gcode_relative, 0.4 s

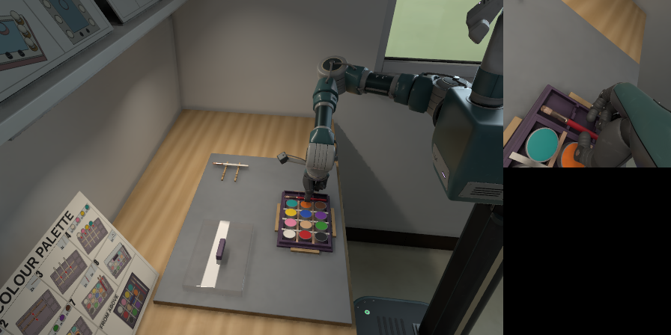R 412 -107 33, 3 15 -99, -4 -99 -15, 7, tips 18 31 107, 18 62 108, 6 44 73, -10 41 62, -22 40 56. Base. Camera 475 836 798, 10 -81 -57, -99 -13 1

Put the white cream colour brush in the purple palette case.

G91 G1 X-0.7 Y0.2 Z2.6 A0.0 B0.0 C0.0 S6.6
M100 (ring) 0.0 0.0 1.8
M100 (little) -0.2 -0.1 1.5
